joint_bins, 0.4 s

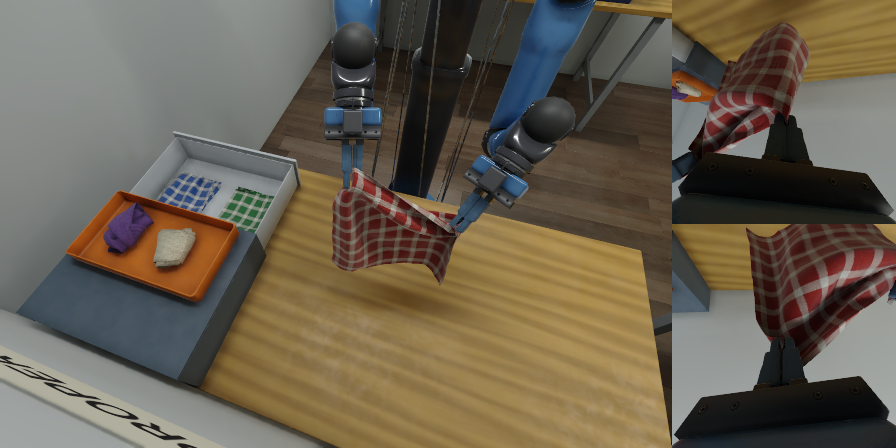R joints -18 23 136 0 -110 0, 548 -65 427, 71 23 -66, -31 95 0, 6. L joints 1 8 138 22 -100 -16, 521 142 350, 65 -36 -67, 48 88 0, 4. Torso joints 748. Base. Camera 909 60 885, -49 -22 -84, -35 94 -4

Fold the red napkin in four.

128 128 128 128 128 128 13 128 128 128 130 129 129 11 128 128 128 128
